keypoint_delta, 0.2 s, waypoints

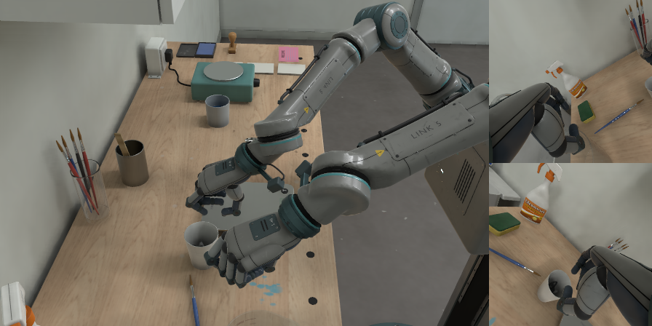R -61 665 651, -9 100 0, -99 -9 -7, 10, tips 18 27 104, 18 68 105, 6 37 87, -8 32 79, -18 32 70. L -8 585 446, -16 99 -4, 96 16 22, 14, tips 17 -25 104, 17 -71 105, 6 -36 86, -8 -32 78, -18 -32 71. Camera 811, 0 63 78, 100 0 0

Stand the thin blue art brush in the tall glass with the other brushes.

R488505475498501499490499501t500500500i500500500m500499499r500500500l500500500 L512490485506499500506501499t499501500i500500500m500500500r500500499l501501499
